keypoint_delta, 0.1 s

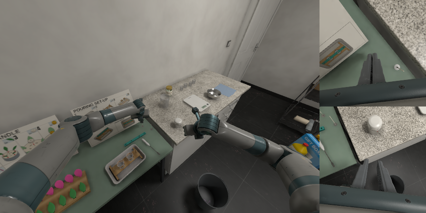R 177 588 416, -6 89 45, 99 1 12, 24. L -148 721 631, -5 94 34, 99 1 13, 2. Base. Head -6 41. Camera 1637, 0 66 75, 100 0 0

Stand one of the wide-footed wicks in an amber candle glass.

R500500500 L499500500495500500504500501 B500500500
